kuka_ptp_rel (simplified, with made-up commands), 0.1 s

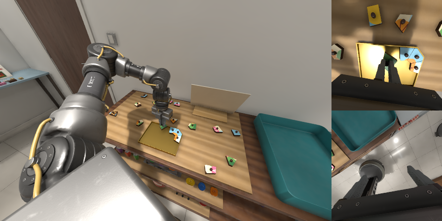R joints -17 138 27 111 -72 43 137, 421 -426 321, 0 0 -100, 0 -100 0, 110. L joints 116 52 -126 117 -69 7 -18, 455 374 79, 0 0 -100, 18 -98 0, 10. Torso joints 661. Base. Head 41 39. Camera 115 56 567, 59 50 -64, 65 -76 0

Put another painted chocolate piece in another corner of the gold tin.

R: PTP_REL {A1 -0.04, A2 0.04, A3 0.04, A4 0.00, A5 0.02, A6 0.01, A7 0.05}
L: PTP_REL {A1 -0.19, A2 -0.87, A3 0.39, A4 1.65, A5 0.31, A6 -0.46, A7 -1.72}
L: GRIP(7.5)
